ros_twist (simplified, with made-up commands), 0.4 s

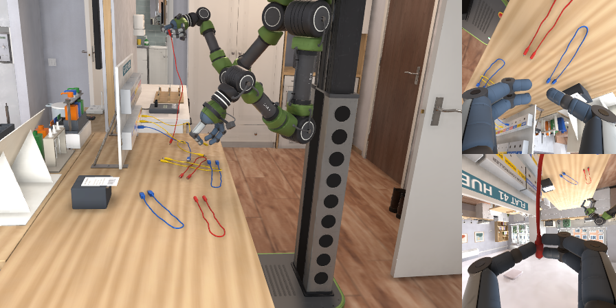R 561 -379 1331, 40 83 -38, -91 41 -6, 6, tips 0 -12 128, 12 11 130, -12 11 131. L 424 366 1033, 22 -26 -94, 76 64 0, 20, tips 0 19 130, 12 -18 131, -12 -18 130. Base. Camera 488 1662 1429, -11 -94 -31, -99 10 5

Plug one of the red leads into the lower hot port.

right_twist: {linear: {x: -0.001, y: -0.006, z: 0.133}, angular: {x: 0.13, y: -0.04, z: 0.06}}
right_gripper: {position: 0.000}
right_thumb: {thumb_x: 0.000, thumb_y: 0.000, thumb_z: 0.000}
right_index: {index_x: 0.000, index_y: 0.000, index_z: 0.000}
right_middle: {middle_x: 0.000, middle_y: 0.000, middle_z: 0.000}
left_twist: {linear: {x: 0.000, y: -0.001, z: 0.000}, angular: {x: 0.00, y: 0.00, z: 0.00}}
left_gripper: {position: 0.021}
left_thumb: {thumb_x: 0.000, thumb_y: 0.000, thumb_z: 0.000}
left_index: {index_x: 0.000, index_y: 0.000, index_z: 0.000}
left_middle: {middle_x: 0.000, middle_y: 0.000, middle_z: 0.000}
cmd_vel: {linear: {x: 0.000, y: 0.000}, angular: {z: 0.000}}
